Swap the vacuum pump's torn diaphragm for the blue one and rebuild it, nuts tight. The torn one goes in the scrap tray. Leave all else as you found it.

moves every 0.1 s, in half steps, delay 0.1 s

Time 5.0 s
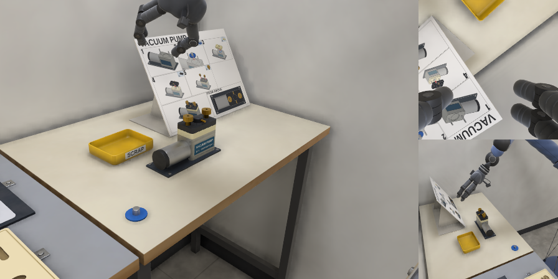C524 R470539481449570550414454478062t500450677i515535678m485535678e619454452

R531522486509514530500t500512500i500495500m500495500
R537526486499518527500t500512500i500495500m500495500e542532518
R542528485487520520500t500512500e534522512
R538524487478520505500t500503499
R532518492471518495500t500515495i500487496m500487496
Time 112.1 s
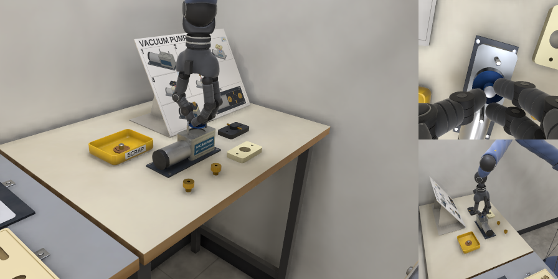C524 R494583466500600499588500453003t500486676i515515678m485508676e599462454

hold
hold
R500502497
R500508497
R500510497
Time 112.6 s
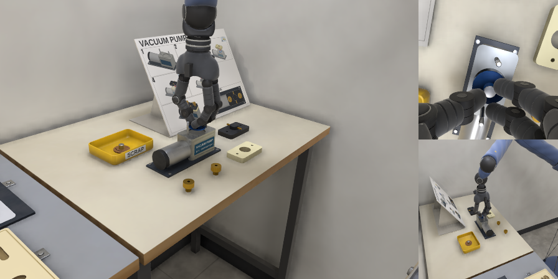C524 R494584466500600500588500453003t500486676i515515678m485508676e599462455

R498506496
R498504496
R500504497
R500506497
R500506497
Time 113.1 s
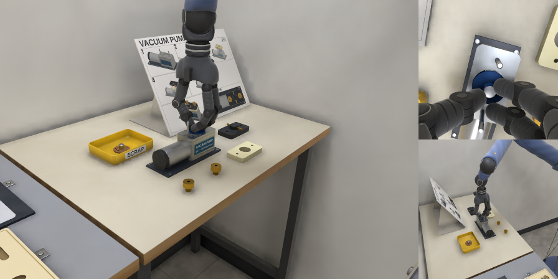C524 R494586465500600500588500453003t500486676i515515678m485508676e598464455

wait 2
Rt500503499i500495498
Rt500501500i500498500
Rt500499500i500501500m500501500
Rt500498500i500502500m500503500
Rt500496500i500504500m500504500
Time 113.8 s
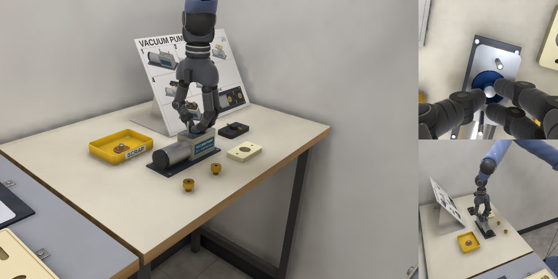C524 R494587465500600500588500453004t500485677i515516679m485508676e598464455

Rt500496500m500504500
Ri500503500
Rt500497500i500503500
Rt500495500i500505500m500505501
R500494497t500495500i500503500m500506501
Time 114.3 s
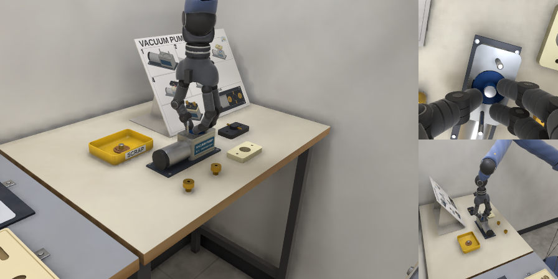C524 R494587465500600500588500453013t500481676i515520678m485513676e598464455

R500486497t500494500i500503500m500508501
R500476497t500497500i500501500m500506501
R500468497t500498500i500501500m500505501
R500468497
R500474497m500502500
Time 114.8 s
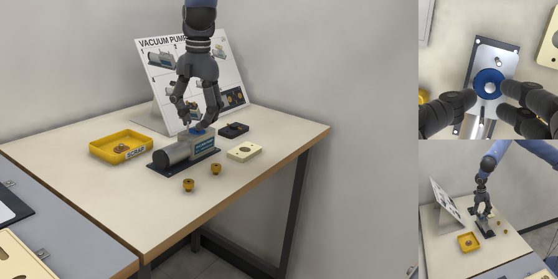C524 R494582465500600500588500453025t500475676i515523678m485522678e599461454

R500486497
R500494497m500501500
hold
hold
R510482497500502500500t500496500i500504499m500504500e507490495
R524470499500504500500m500505500
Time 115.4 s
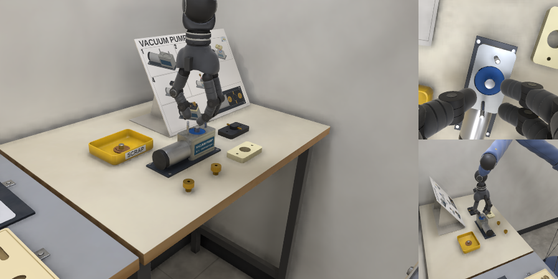C524 R495579465500600500588500453026t500475676i515523678m485523678e600459453

R553474501500508500500t500494500i500507500m500507500
R578486505500514500500i500504500m500504500
R591500508500516500500t500494500i500507500m500507500
R592512506501516498500i500504500m500504500
R579534504501512498500t500493500i500507500m500507500e566522514
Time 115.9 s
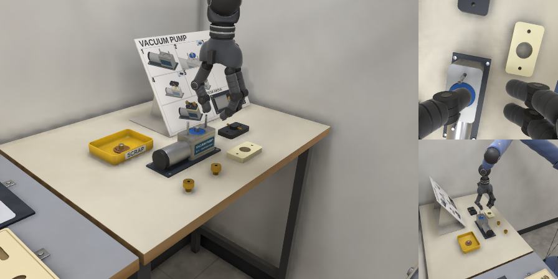C524 R513576467499600500583501444042t500467676i515531678m485532678e621460455

R564556502500510497500t500496500i500504500m500504500e550532517
R547560502498508499500t500493500i500508500m500507500e534538519
R534554502500506500500t500496500i500504500m500504500e528536517
R523540500500504500500t500493500i500508500m500508500e516526512
R512528497e507520511
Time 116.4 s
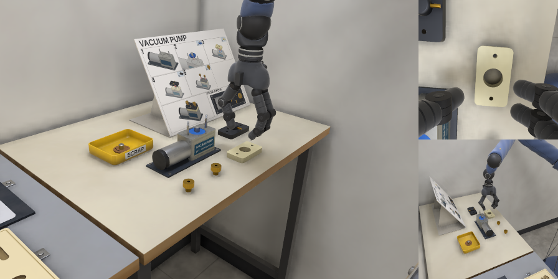C524 R528591468500600500578500437058t500459676i515539678m485539678e631467459

R505512497t500496500e501512506
Re500508503
hold
hold
R498516499t500501500i500499500m500499500
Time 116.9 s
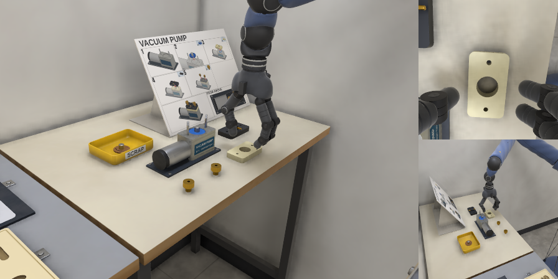C524 R529594468500600500577500437067t500455676i515544678m485544678e631468459

R497534500501502498500t500505500i500496500m500496500
R498542499t500503500i500497500m500497500
R498534499t500506500i500495500m500495500
R500520497t500514497i500489498m500489498
Rt500505500i500495500m500495500
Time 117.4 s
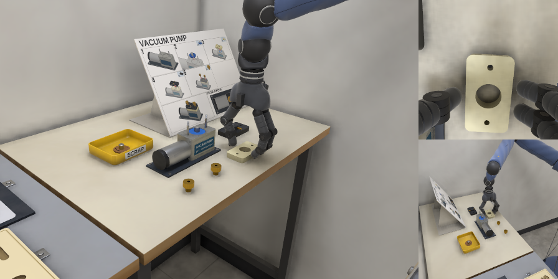C524 R529603469501600500577499436058t500460676i515540678m485540678e629474462

Rt500499501i500501501m500500501
Rt500509498i500494499m500493499
R500498497t500521495i500485497m500485497
Rt500528491i500479495m500479495
hold
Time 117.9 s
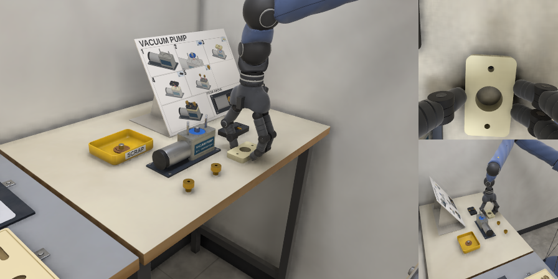C524 R529603469501600500577500436050t500464676i515537678m485537678e629474462

Rt500527491i500478495m500477494
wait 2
R497476498
R495454496
R487430494e501466486
R477416494e492458481
R460410496500500500500e475458480
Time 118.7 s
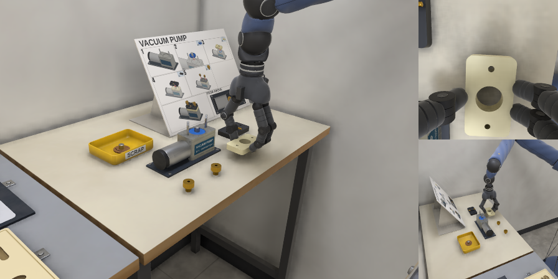C524 R527592469500600500577500436050t500465676i515537678m485537678e629466459

R447418496e459462481
R431436494e438470484
R417456493e422482489
R411478493e414494493
R414492493e418502494
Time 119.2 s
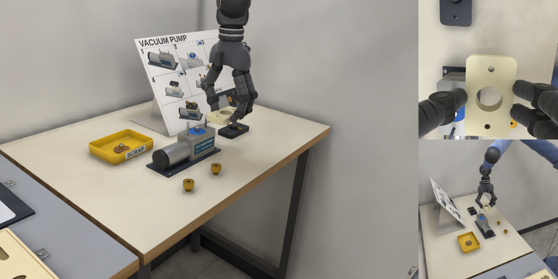C524 R509575468500600500577500436050t500465676i515537678m485537678e611458454

R434500494
R455502495
R478500495
hold
hold
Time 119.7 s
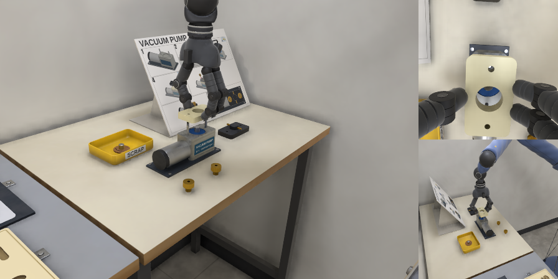C524 R495576467501600500577499436050t500465676i515537678m485537678e601459453

hold
R498500499
R498502499
R498506499
R500508497
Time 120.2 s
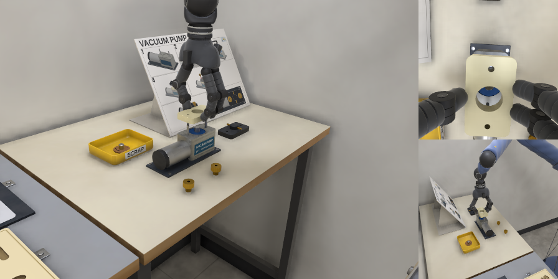C524 R495577467500600500577500436050t500465676i515537678m485537678e600460454

R500508497500496500500
R500506497500494500500
R500504497500494500500
R500502497502494501500
R500502497502500501500
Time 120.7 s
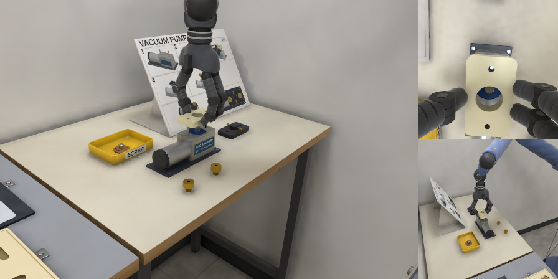C524 R495579467500600500579500439050t500465676i515537678m485537678e600461454

R500502497500504500500
R500504497500504500500
R500500497500504500500
R500500497500504500500
R500502497500504500500
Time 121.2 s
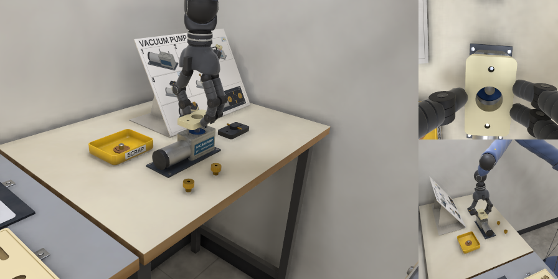C524 R495580467500600500577500436050t500465676i515537678m485537678e600462455

hold
R500498497500498500500
hold
hold
hold
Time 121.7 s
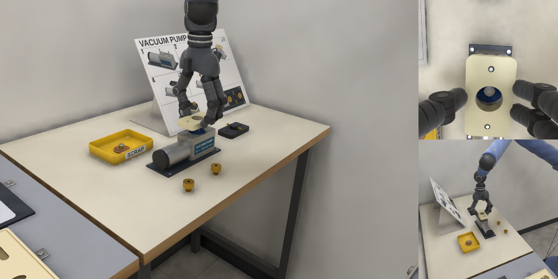C524 R495581467500600500577500436050t500465676i515537678m485537678e600462455

R498508496
R498518496
R500524497
R500522497t500521494i500484497m500483496
R500514497t500507498i500494499m500494499
Rt500499500i500501500m500501500
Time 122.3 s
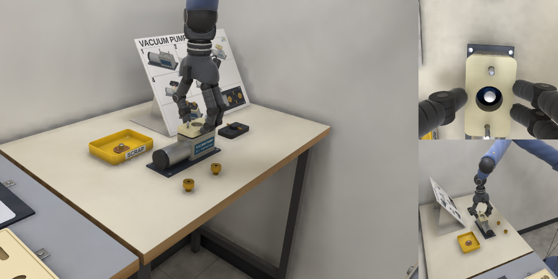C524 R495587467500600500577500436050t500464676i515537678m485537678e599466457

R500500497t500498500i500502500m500502500
Rt500497500i500503500m500503500
Rt500497500i500504500m500504500
Rt500497500
Rt500497500i500501500m500501500
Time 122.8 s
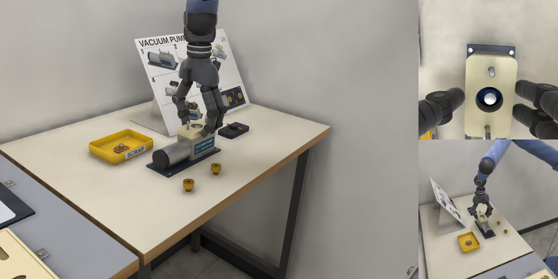C524 R495587468500600500577500436058t500460676i515541678m485541678e599466457

hold
hold
hold
R503476502t500496500i500503500m500503500e502488494
R510456510
R530464536
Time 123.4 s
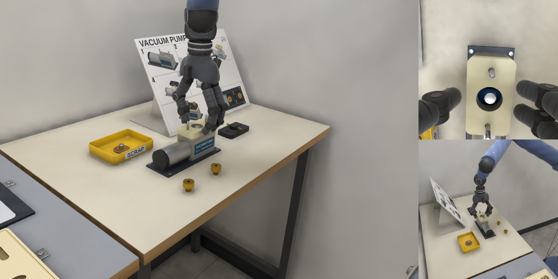C524 R496582469500600500577500436065t500455676i515543678m485543678e601463455

R552486566
R563500585e545510510
R563510585e541512509
R561522581e537522514
R557532576e532528518
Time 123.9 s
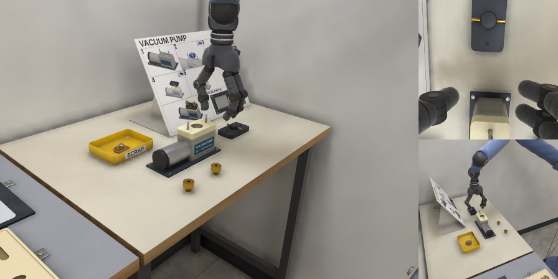C524 R512584490500600499577500436067t500454676i515544678m485544678e613465458

R554534571e526528515
R547532560
R533526542
R518520522503498500500e510532516
R508512506
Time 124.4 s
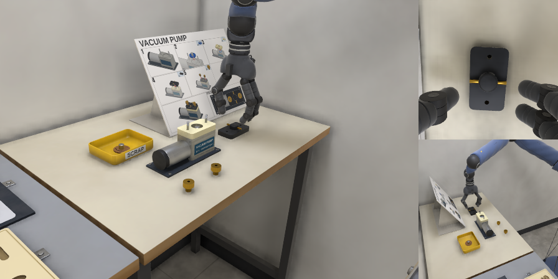C524 R523593505500600500577500436067t500454676i515544678m485544678e619472461

hold
hold
hold
hold
R498516499t500502500i500498500m500498500
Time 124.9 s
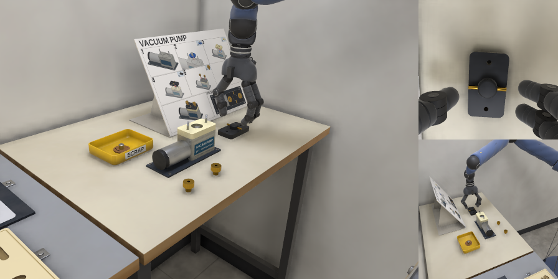C524 R524593505500600500577500437067t500454676i515544678m485544678e620473462

R497536500t500508499i500494499m500494499
R498542499t500503500i500497500m500497500
R498534499t500512499i500491499m500491499e499536514
R500518497t500504501i500496501m500496501e503532512
R501506496i500496501m500496501
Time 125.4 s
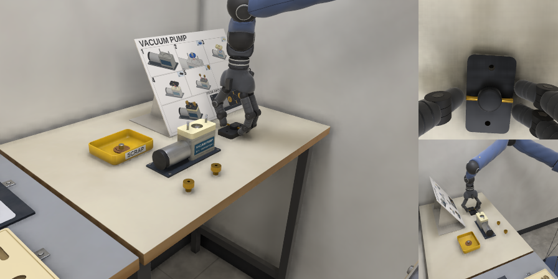C524 R523603506500600500577500437052t500463676i515538677m485538677e619479465

Rt500504500i500497500m500497500
R500500497t500515496i500489497m500489497
Rt500526492i500481495m500482495
Rt500527491i500480495m500480495
Rt500527491i500479495m500479495
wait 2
R499478494
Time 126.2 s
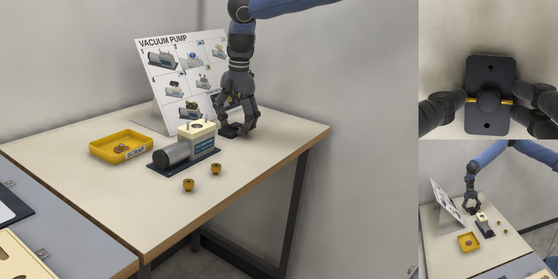C524 R523603506500600501577500437049t500464676i515536678m485536677e619480465

R493456489
R481438472
R471428456
R462424447
R459424445e474462482
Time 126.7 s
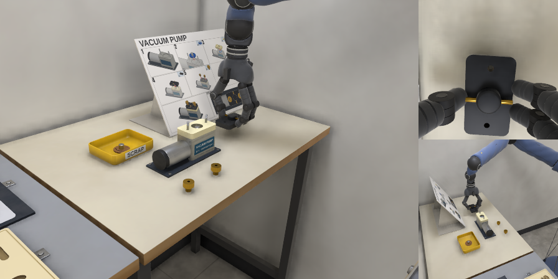C524 R519590499500600501577501437049t500464676i515536678m485536677e618472461

R460430441e472462481
R456438437e470468484
R450462430e463482489
R445484424e457494494
R445496424e455500495
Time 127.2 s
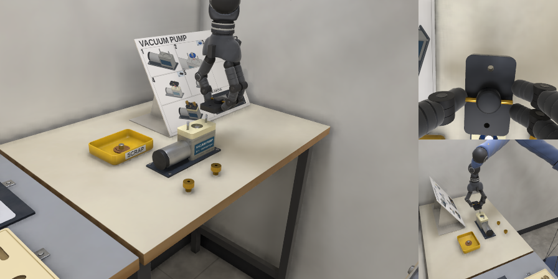C524 R506575482500600501577501437049t500464676i515536678m485536677e609464457

R449496429e458500495
R462498445e467504497
R474500459e477506500
R487500477e488508503
Re496506502
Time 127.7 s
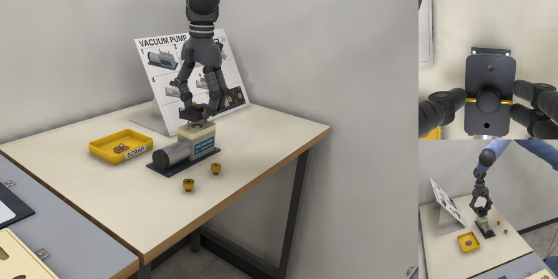C524 R495576467500600501577500437049t500464676i515536678m485536677e601463455

hold
hold
R500498497
R500502497
R500506497
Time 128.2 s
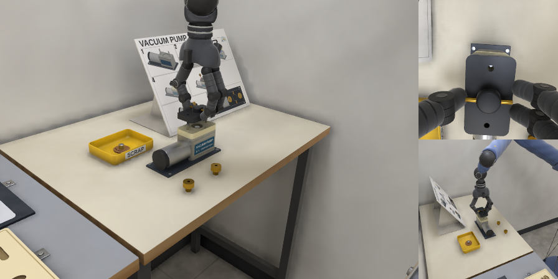C524 R495576467500600500577500437049t500464676i515536678m485536677e601463456

R500508497
R500506497500498500500
R500506497500494500500
R500504497500494500500
R500502497500496500500
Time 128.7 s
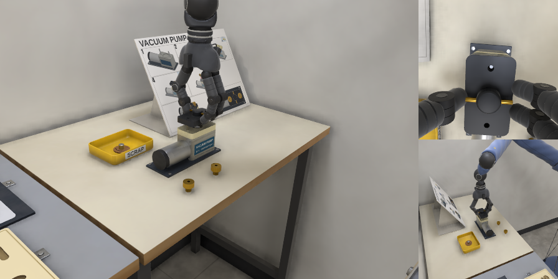C524 R495579467500600500579500439049t500464676i515536678m485536677e601465456

R500502497
R500504497500502500500
R500504497500506500500
R500500497500506500500
R500500497500504500500
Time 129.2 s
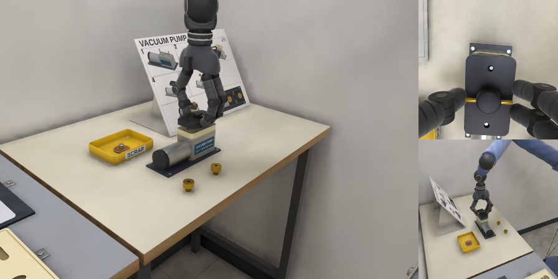C524 R495580467500600500577500437049t500464676i515536678m485536678e601466457

R500498497500504500500
R500498497
R500498497500498500500
hold
hold
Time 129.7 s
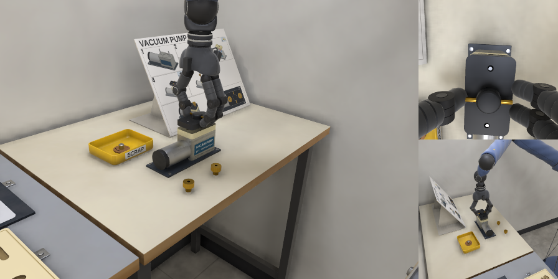C524 R495581467500600500577500436049t500464676i515536678m485536678e601466457

hold
R498504496
R498512496t500521494i500484496m500484496
R500510497t500507498i500495499m500495499
R500504497t500499500i500501500m500501500
Rt500498500i500502500m500502500
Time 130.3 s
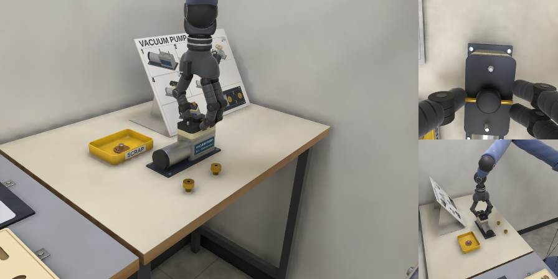C524 R495583467500600500577500436051t500464676i515537678m485537678e601467458

Rt500497500i500503500m500503500
Rt500497500i500503500m500503500
hold
Rt500498500
Rt500498500
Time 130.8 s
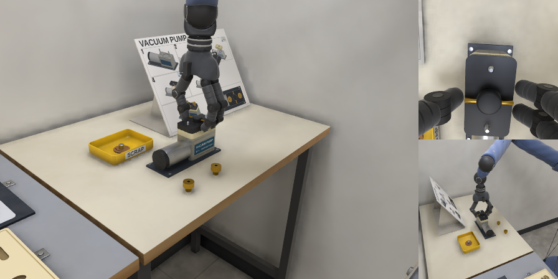C524 R495583467500600500577500436059t500459676i515541678m485541678e601468458

R500494497t500498501
R500486497
R500474497t500500501
R500464497
R500462497502492501500t500504500i500496501m500496501e500478490
R500474497502458501500t500512500i500489501m500489501e497474488
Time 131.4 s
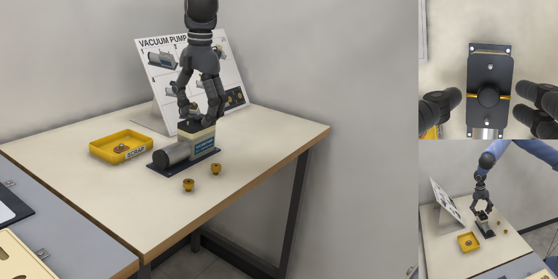C524 R495578467500600500577500437060t500458677i515541678m485541678e602464456

R500488497501420498500t500512500i500488500m500488500e493478487
R500498497501404498500t500502500i500498500m500498500e490482487
R500498497500402500500t500510497i500492498m500492498
R498496496500402500500t500504499i500497499m500497499e491478485
R500496497500402500500t500514496i500489497m500489497
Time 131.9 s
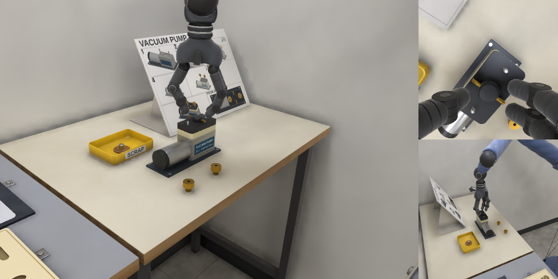C524 R495576467500600500600500510036t500471676i515529678m485529678e600456451

R504494488500416500500t500499501i500500501m500500501
R512490471500444500500t500503500i500497500m500497500e507480488
R519490456500464500500t500495503i500502502m500502502e514480488
R522494446500468500500
R525498443500466500500t500497501
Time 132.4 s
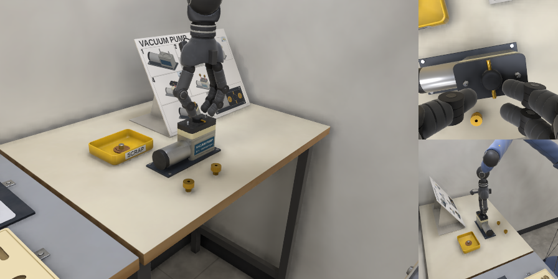C524 R498574461500600500576500565029t500474676i515526678m485526678e603450447

R525502443500464500500
R526516444500464500500
R526542444498464499500
R524560447498468499500e497518513
R518562455498472499500
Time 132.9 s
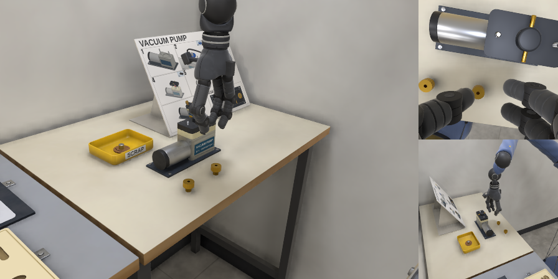C524 R505581446500600500550500587032t500472677i515526678m485526678e606450448

R513552464500478500500
R509540479500488500500
R505524491e503534522
R501508496499498502500
R501500496
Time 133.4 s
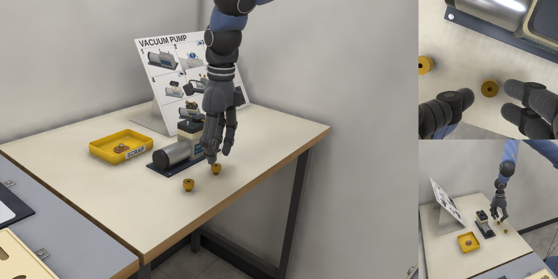C524 R508593440500600500538500593032t500472677i515526678m485526678e605456452

R500496497500500500500
hold
R500506497t500501500i500499500m500499500
R501522496
R500532497m500498500
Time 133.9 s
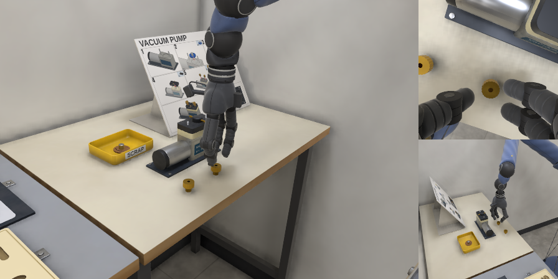C524 R508594439500600500537500593031t500473677i515526678m485526678e605457453

R500532497t500506499i500495499m500495499
R500524497t500507500i500493500m500493500
R500510497t500501500i500498500m500498500
Rt500505499i500495499m500495499
Rt500504500i500495500m500495500
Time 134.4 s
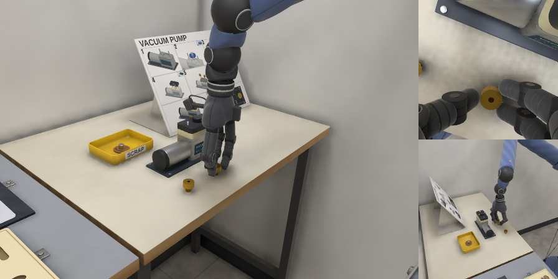C524 R508601440500600500537500593021t500478676i515521678m485521678e603461455

hold
Rt500501500i500499500m500499500
Rt500506498i500496498m500496498
Rt500511495i500492496m500492496
Rt500513494i500490496m500490496
Rt500514494i500489496m500489496
